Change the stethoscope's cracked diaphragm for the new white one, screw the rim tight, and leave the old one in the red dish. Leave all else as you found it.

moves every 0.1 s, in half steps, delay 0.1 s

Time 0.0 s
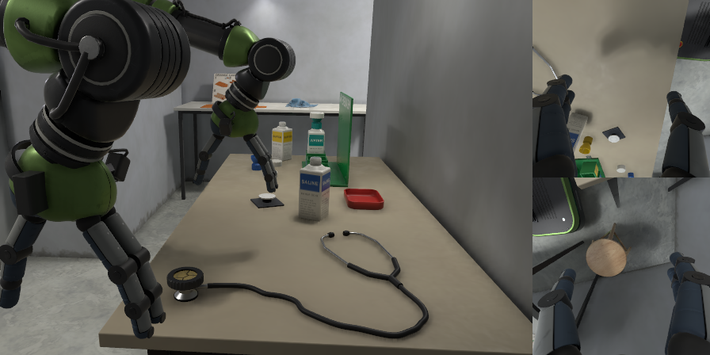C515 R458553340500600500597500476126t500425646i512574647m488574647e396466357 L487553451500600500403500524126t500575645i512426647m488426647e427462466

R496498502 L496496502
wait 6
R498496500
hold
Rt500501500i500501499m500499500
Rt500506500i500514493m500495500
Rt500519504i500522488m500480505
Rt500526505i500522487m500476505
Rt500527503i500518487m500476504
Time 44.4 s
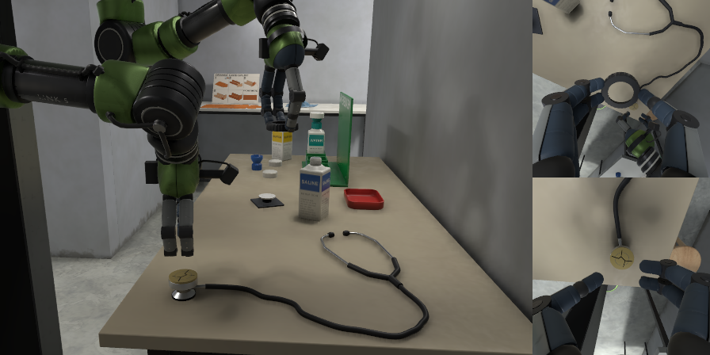C515 R470566401500600500511500401046t500468629i512531631m488530630e388490391 L509522435500600500536500407046t500532645i512469646m488469646e428491489

hold
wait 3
R498500500 L496498500
hold
hold
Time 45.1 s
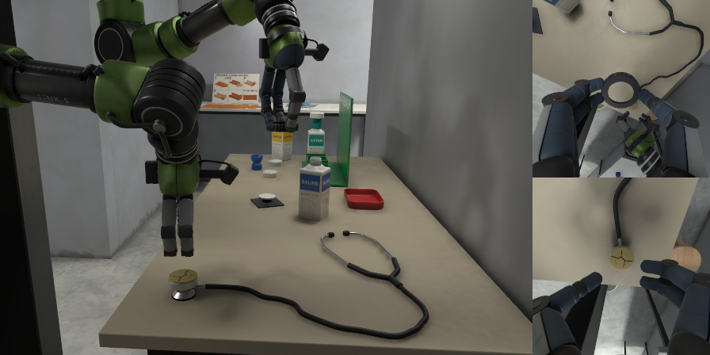C515 R471566401500600500511500401047t500467629i512532631m488531630e389490391 L509522435500600500536500407046t500532645i512469646m488469646e428491489

hold
R498520498
R498542496
R498554496
R498552496
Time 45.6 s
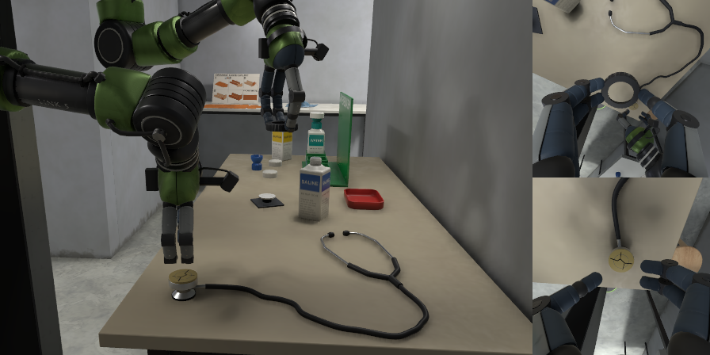C515 R471571400500600500511500401047t500467629i512532631m488531630e390490391 L509522435500600500536500407046t500532645i512469646m488469646e428491489

R498542498
R498534498
R498524500
R498516500
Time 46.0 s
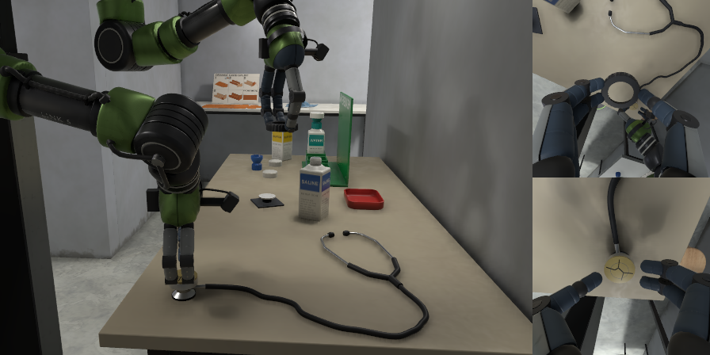C515 R471577400500600500511500401047t500467629i512532631m488531630e392490391 L509522435500600500536500407046t500532645i512469646m488469646e428491489

hold
hold
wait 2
Rt500505500i500496499m500495500
hold
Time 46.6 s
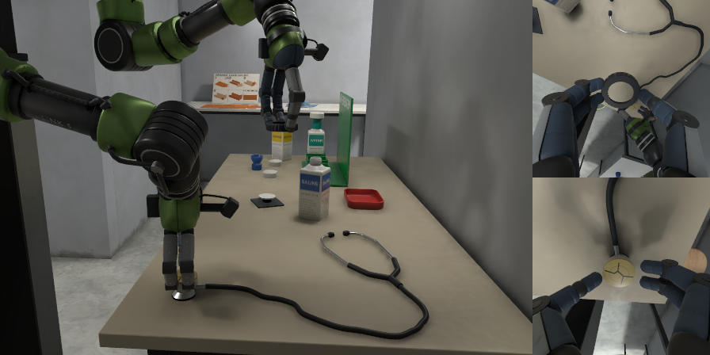C515 R471578400500600500511500401047t500467629i512532631m488531630e393490391 L509522435500600500536500407046t500532645i512469646m488469646e428491489

Rt500505500i500495500
Rt500505500i500495500m500495500
Rt500505500i500495500m500496500
Rt500505500i500495500m500496500
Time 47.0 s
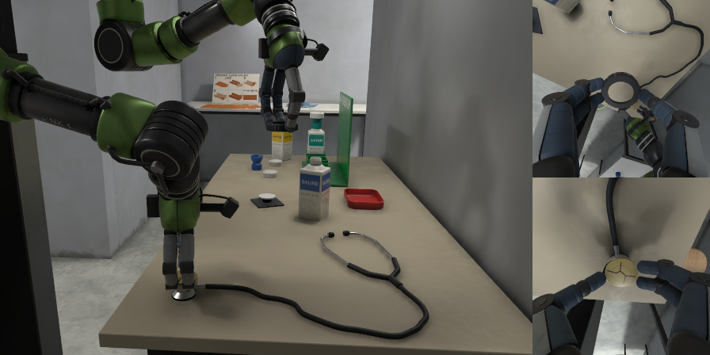C515 R471578400500600500511500401035t500474629i512526630m488525630e393490391 L509522435500600500536500407046t500532645i512469646m488469646e428491489

Rt500499500i500495500m500501500
Rt500501499i500499499m500499499
Rt500504498i500498499m500498499
Rt500504499
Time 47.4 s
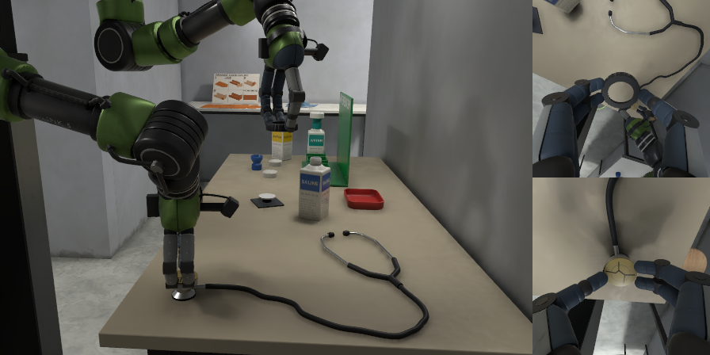C515 R471578400500600500511500401032t500475629i512524631m488524630e393490391 L509522435500600500536500407046t500532645i512469646m488469646e428491489

Rt500502499i500499499
Rt500502500i500498499m500498500
R498500500
R498498500m500497499
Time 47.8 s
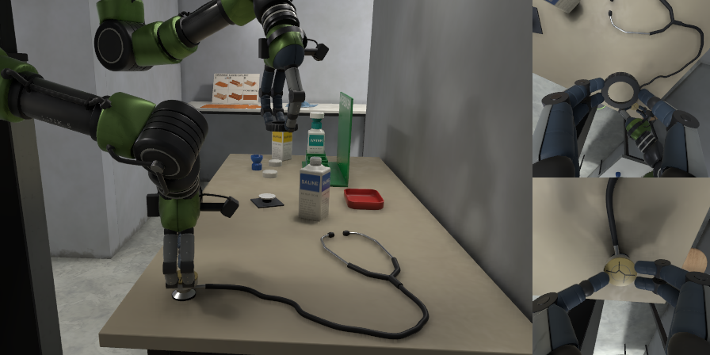C515 R471578400500600500511500401030t500477628i512524630m488524630e393490391 L509522435500600500536500407046t500532645i512469646m488469646e428491489

R498496500
R498492500t500503499i500497499
R498488502
R500482502
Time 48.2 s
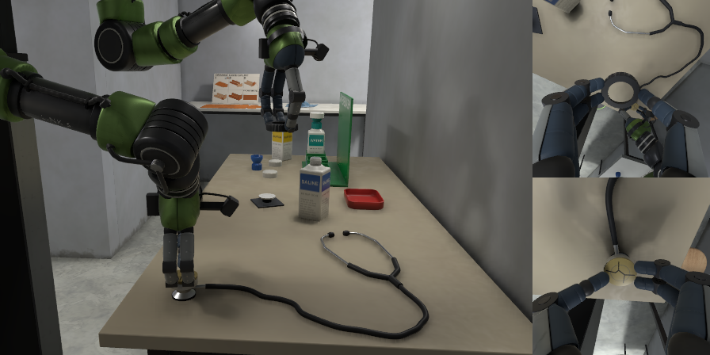C515 R471577400500600500511500401030t500476629i512524630m488523630e392490391 L509522435500600500536500407046t500532645i512469646m488469646e428491489

R500478502
R500478500
R498482500
R498486500
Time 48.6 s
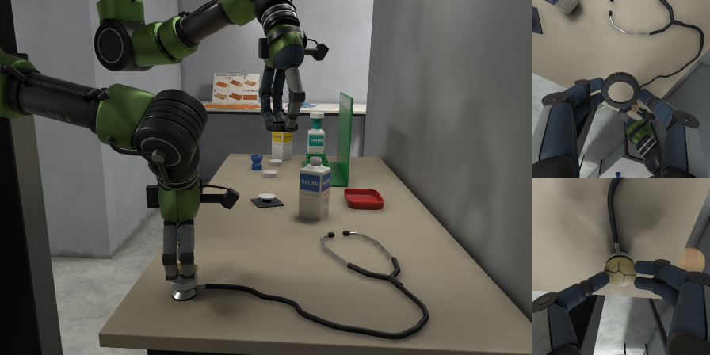C515 R471574400500600500511500401030t500476629i512524630m488523630e391490391 L509522435500600500536500407046t500532645i512469646m488469646e428491489

hold
hold
hold
hold
R524484505500520500500
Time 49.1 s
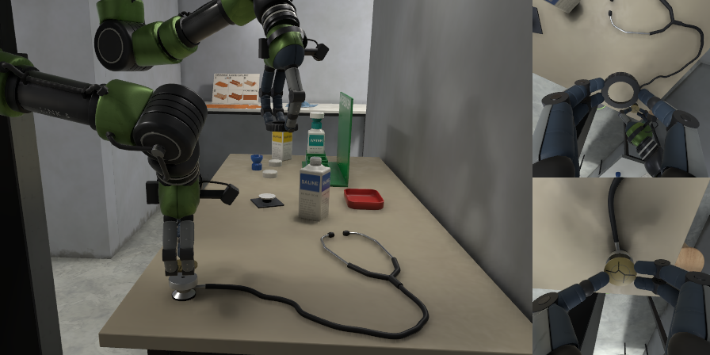C515 R471573400500600500511500401030t500476629i512524630m488523630e391490391 L509522435500600500536500407046t500532645i512469646m488469646e428491489

R549468510500540500500
R577458515500560500500
R591460518500572500500
R593468518500576500500
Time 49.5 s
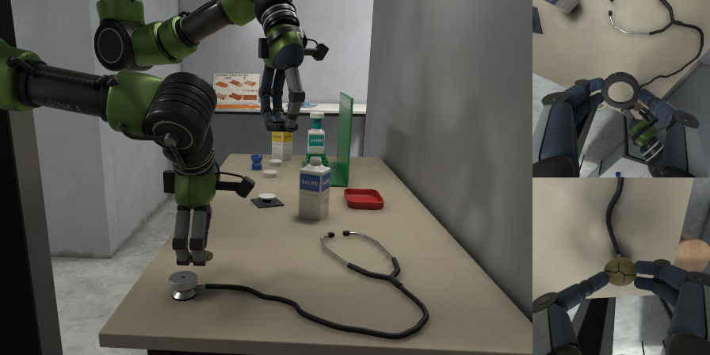C515 R480568401500600500485500401030t500476629i512524630m488523630e395489391 L509522435500600500536500407046t500532645i512469646m488469646e428491489

R587474518502574498500
R575478516502564496500
R561482513505552494500
R539488508504534496500
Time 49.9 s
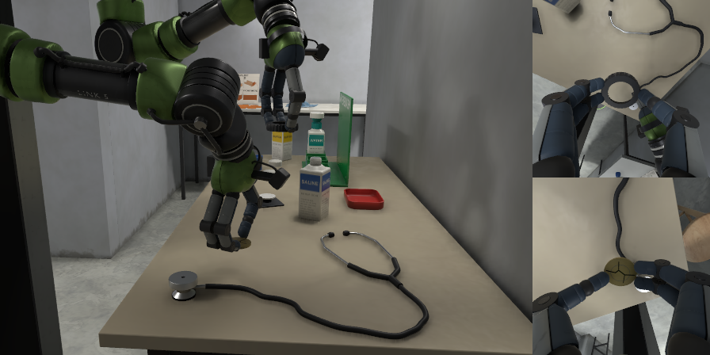C515 R493565404500600501450501413030t500476629i512524630m488523630e400488392 L509522435500600500536500407046t500532645i512469646m488469646e428491489

Ri500498500
hold
hold
hold
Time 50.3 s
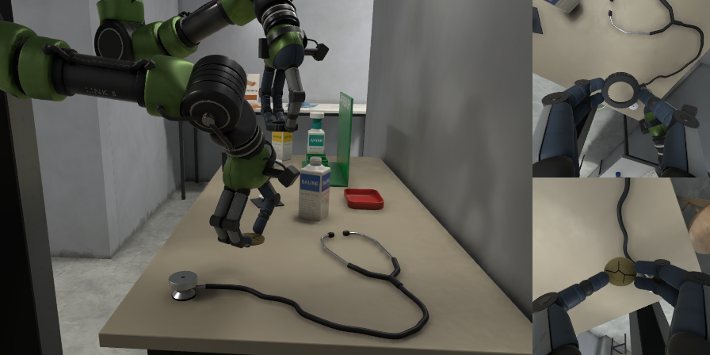C515 R496564404501600502444502417030t500476629i512524631m488523630e401488392 L509522435500600500536500407046t500532645i512469646m488469646e428491489

hold
hold
hold
R496498500
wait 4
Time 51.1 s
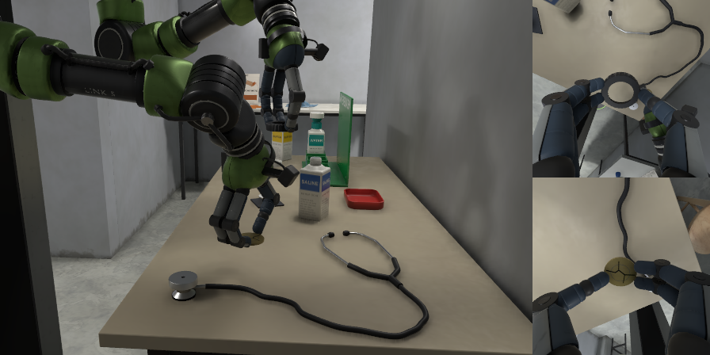C515 R496564404501600502444502417030t500476629i512524631m488523630e401488392 L509522435500600500536500407046t500532645i512469646m488469646e428491489

B501504500
B504512501
B507521502
R504500504498500500500 B509530503
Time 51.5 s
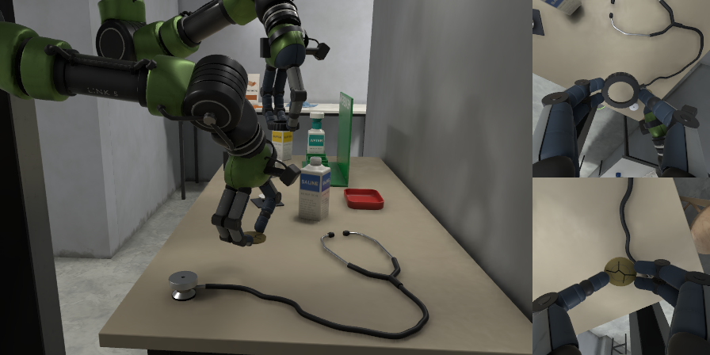C515 R498564407502600503444503417030t500476629i512524631m488523630e404488395 L511522438500600501536500407046t500532645i512469646m488469646e431491493

L505502509 B511538504
B513546505
B515552506
B517557506
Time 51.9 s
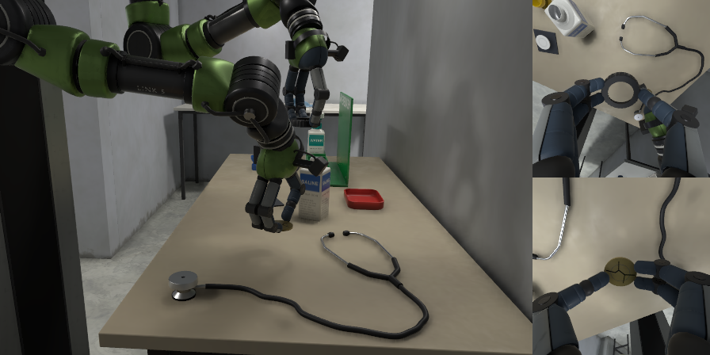C515 R512564424501600502445502416030t500476629i512524631m488523630e417488410 L524522455500600500538500407046t500532645i512469646m488469646e443491508

B518561506
B519564506
B520566507
B520567507
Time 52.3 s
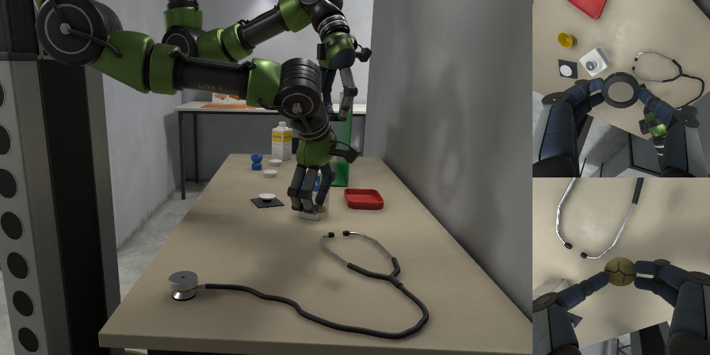C515 R530564447501600502447502415030t500476629i512524631m488523630e435488432 L542522479500600500539500408046t500532645i512469646m488469646e460491530

B520567507
B519566507
B519564507
B517560507
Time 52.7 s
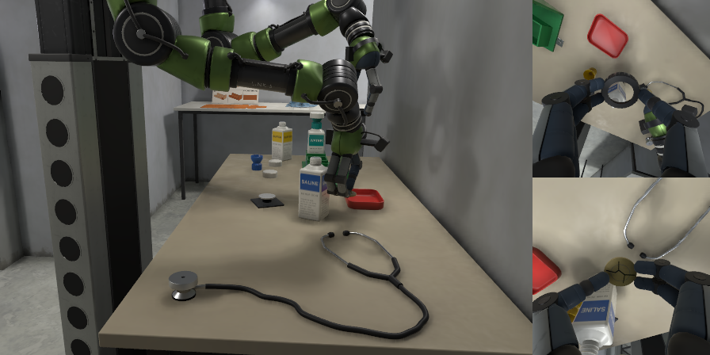C515 R548564473501600502449502414030t500476629i512524631m488523630e454488455 L560522505500600500541500409046t500532645i512469646m488469646e476491554

B516554506
B514548505
B513542504
B511535503
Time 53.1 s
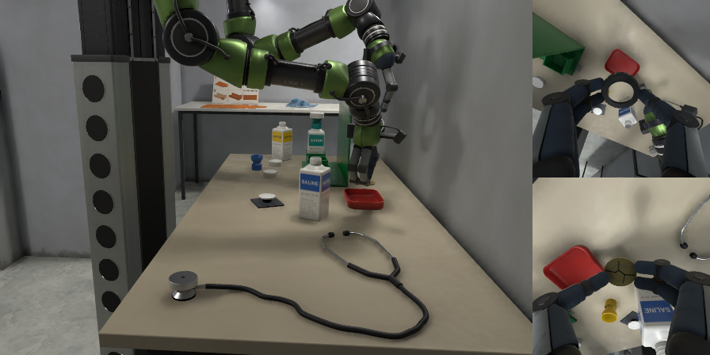C515 R562564492501600502450502414030t500476629i512524631m488523630e468488473 L573522524500600500543500410046t500532645i512469646m488469646e489491572

B508526503
B505517502
B502508501
hold
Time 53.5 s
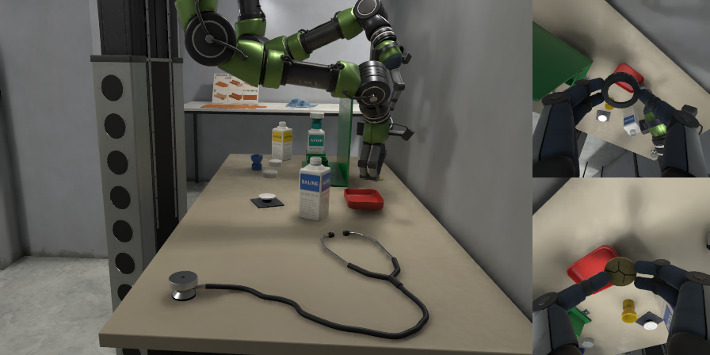C515 R568564500501600501450502413030t500476629i512524631m488523630e473488480 L578522532500600500543500410046t500532645i512469646m488469646e493491579

hold
hold
hold
hold
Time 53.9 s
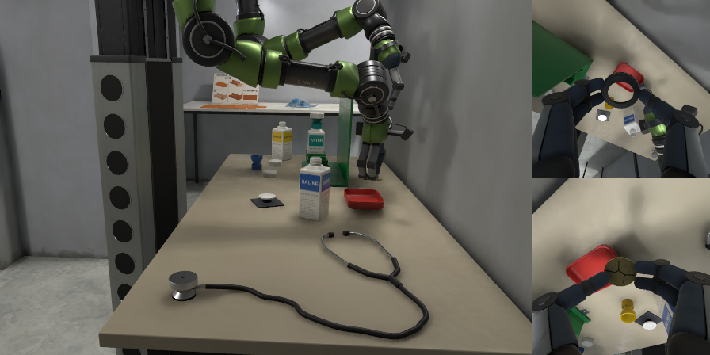C515 R567564499501600502450502413030t500476629i512524631m488523630e473488480 L577522531500600500543500410046t500532645i512469646m488469646e493491579

hold
hold
hold
hold
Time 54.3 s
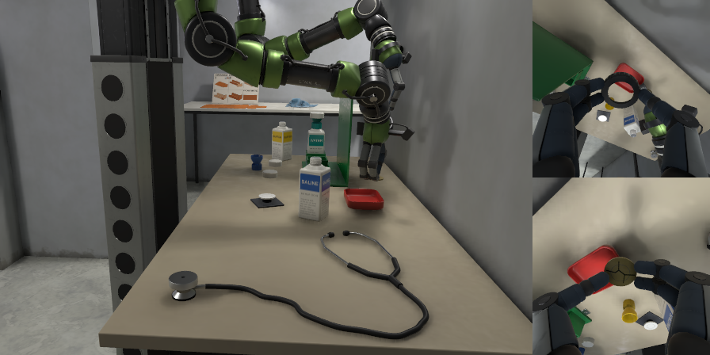C515 R567564500501600502450502413030t500476629i512524631m488523630e473488480 L578522532500600500543500410046t500532645i512469646m488469646e493491579

R495506524498486502500
R497514548498474502500t500504498
R496522572496462502500
R493524580498458502500
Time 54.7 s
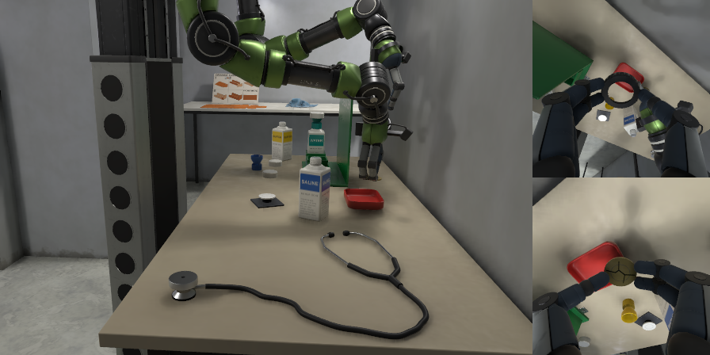C515 R567566505500600501460501409030t500477629i512524631m488524630e476487481 L578522531500600500543500410046t500532645i512469646m488469646e493491579

R494522574498460500500
R493518564500466500500 Li500509499m500511498
R495510544502476500500
R495506524502486500500
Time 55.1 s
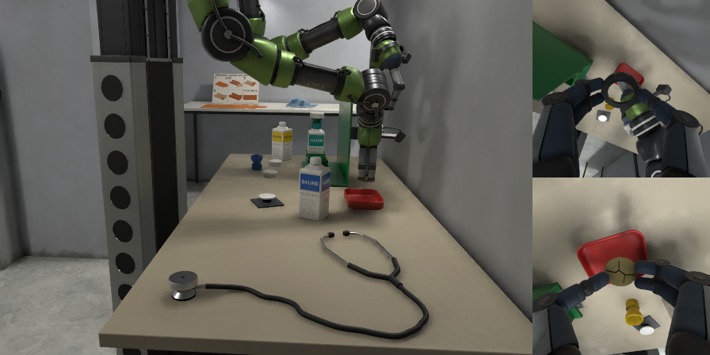C515 R566569515500600500478500402030t500477629i512524631m488524630e482485484 L578522531500600500543500410046t500532645i512469647m488469646e493491579

R497500510
hold
hold
hold
R500518502500498500500
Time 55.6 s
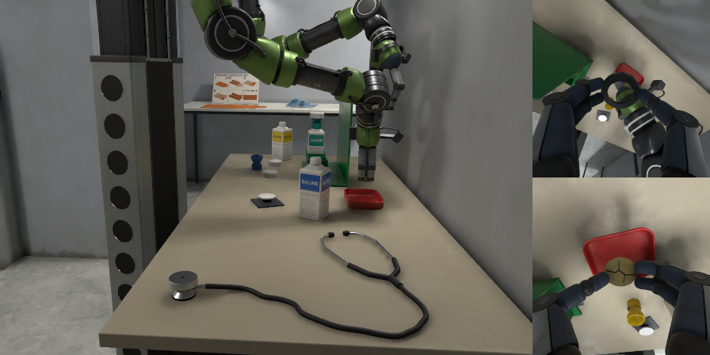C515 R566569517500600500481500402030t500477629i512524631m488524630e482484485 L578522531500600500543500410046t500532645i512469647m488469646e493491579

R500536502500496500500
R502550504
R502550504498496498500
R500546502
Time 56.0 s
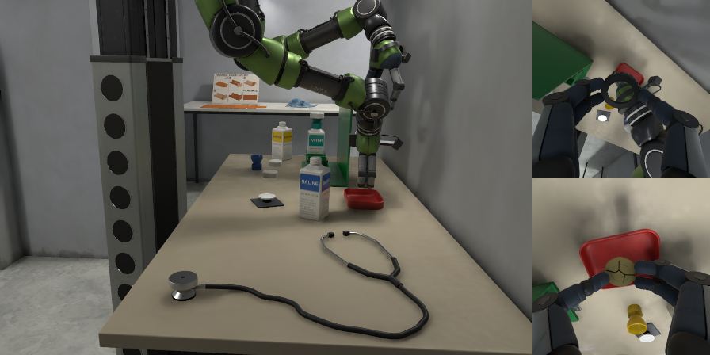C515 R567576517500600500483500402030t500477629i512524631m488524630e487483486 L578522531500600500543500410046t500532645i512469647m488469646e493491579

R500540502
R498534500
R498528500
R496522500
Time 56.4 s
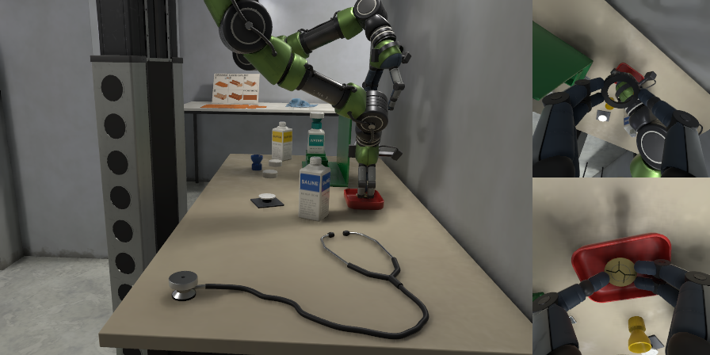C515 R567582517501600499484500401030t500477629i512524631m488524630e491480487 L578522531500600500543500410046t500532645i512469647m488469646e493491579

R498516500
R498508500
hold
hold
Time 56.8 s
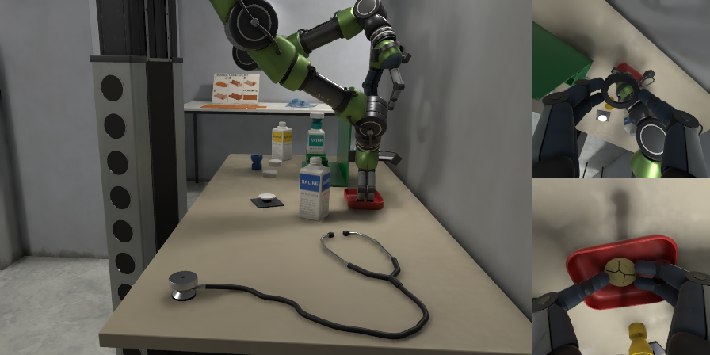C515 R567584517501600499483500401030t500477629i512524631m488524630e493479487 L578522531500600500543500410046t500532645i512469647m488469646e493491579

hold
Rt500503499i500499500
Rt500501500m500499500
R498498500t500499500i500501500m500501500
Rt500498500i500502500m500502500
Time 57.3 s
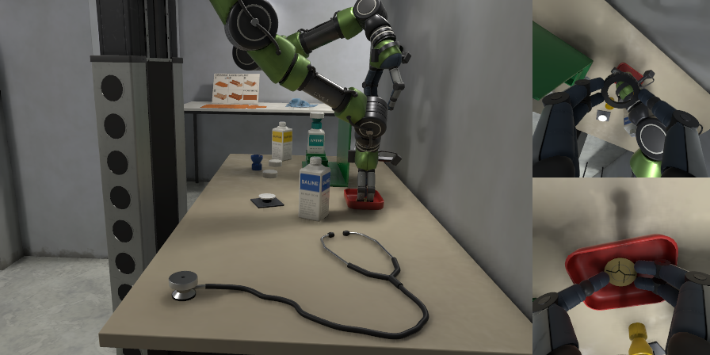C515 R567584517501600500483500401030t500477629i512524631m488524630e493479487 L578522531500600500543500410046t500532645i512469647m488469646e493491579

Rt500496500i500504500m500504500
Rt500496500
hold
Rt500498501
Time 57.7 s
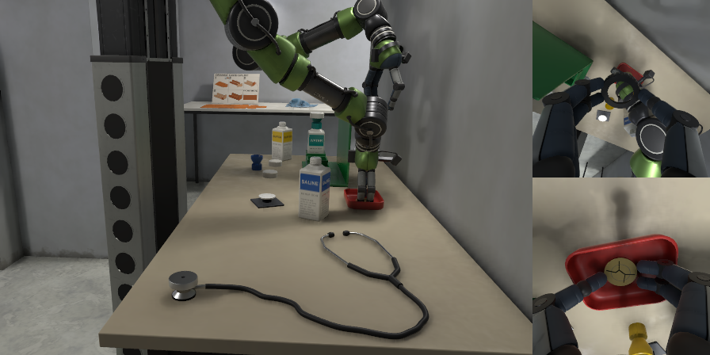C515 R567584517501600499483500401039t500472629i512528631m488528631e493479487 L578522531500600500543500410046t500532645i512469647m488469646e493491579

hold
R498496500
R498494500t500499500
R496490500
R496484500
R496474500
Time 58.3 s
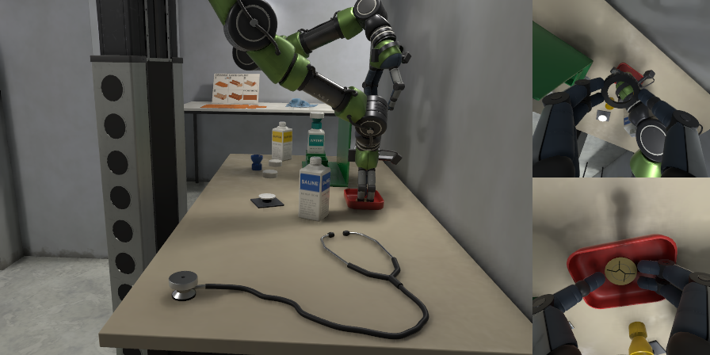C515 R567583518501600499483500401040t500471629i512528631m488528631e492480487 L578522531500600500543500410046t500532645i512469647m488469646e493491579

R496462500500498500500
R486450502502496500500
R469440507502492500500
R440436517500484500500
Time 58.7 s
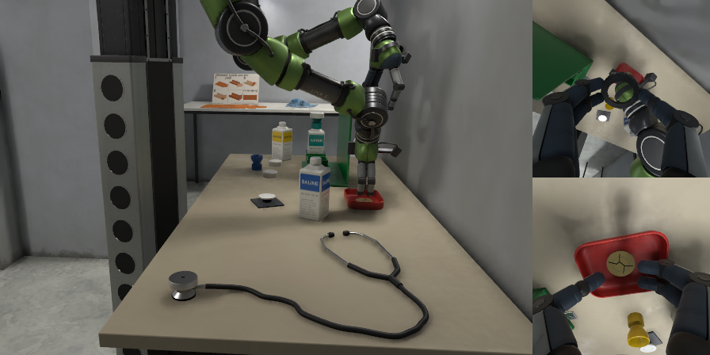C515 R565576518501600500485500401040t500471629i512528631m488528631e485483486 L578522531500600500543500410046t500532645i512469647m488469646e493491579

R409436526500478502500
R382438533500470502500
R363444533500468502500
R352456530500466500500
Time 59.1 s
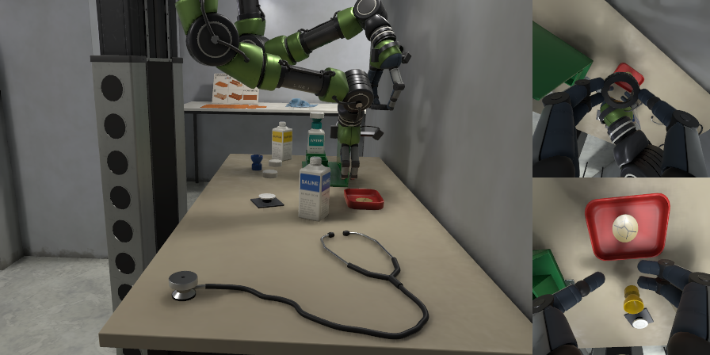C515 R550567523500600500499500400040t500471629i512528631m488528631e468489484 L578522531500600500543500410046t500532645i512469647m488469646e493491579

R345468521500466500500
R342484506500468502500
R344496488500470502500
R355504468502474502500
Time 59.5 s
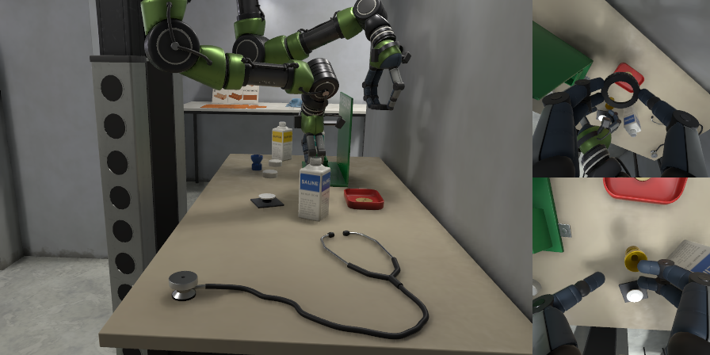C515 R526563525501600500516500401040t500471629i512528631m488528631e449491479 L578522531500600500543500410046t500532645i512469647m488469646e493491579

R368508453502478500500
R391508449502484500500
R415508454500488500500
R445504468
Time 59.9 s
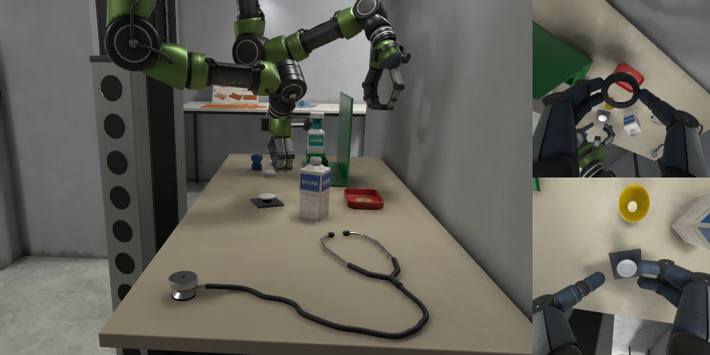C515 R508564517501600501526501403040t500471629i512528631m488528631e432490473 L578522531500600500543500410046t500532645i512469647m488469646e494491579

R470502481
hold
hold
hold
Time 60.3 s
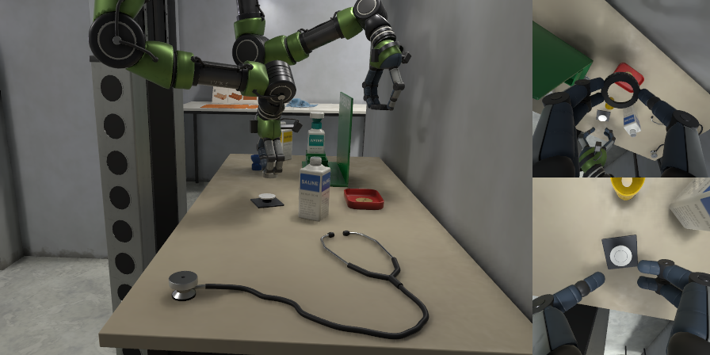C515 R504565515500600500528500404040t500471629i512528631m488528631e429489473 L578522531500600500543500410046t500532645i512469647m488469646e494491579

hold
R498530500t500497500i500503499m500504500
R498558500500498500500
R498576498t500497500
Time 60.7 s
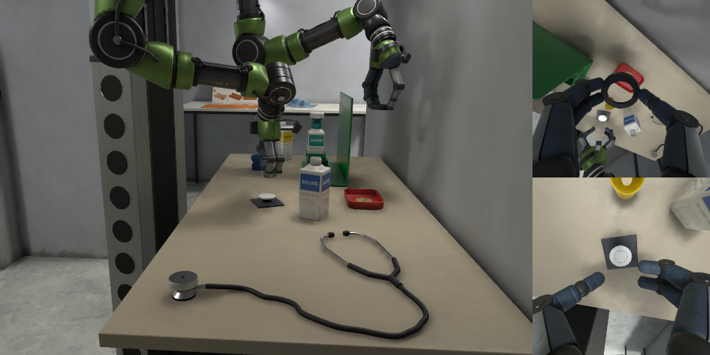C515 R504568515500600500528500404044t500469629i512530630m488530631e430489473 L578522531500600500543500410046t500532645i512469647m488469646e494491579

R498572498
R498558500i500501500
R498544500
R498530500
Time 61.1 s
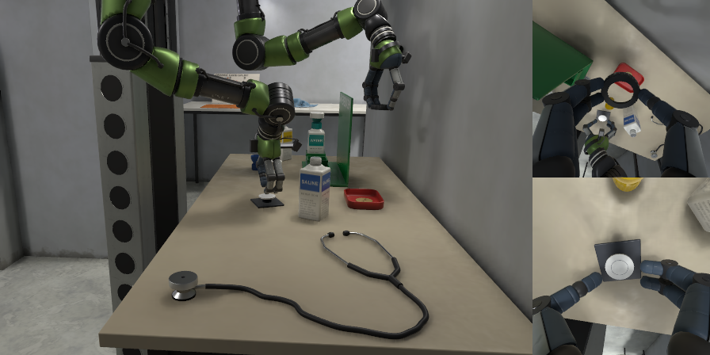C515 R504578515500600500529500404047t500467629i512531630m488531631e433490474 L578522531500600500543500410046t500532645i512469647m488469646e494491579

R498520500
hold
R498506502
Li500511498
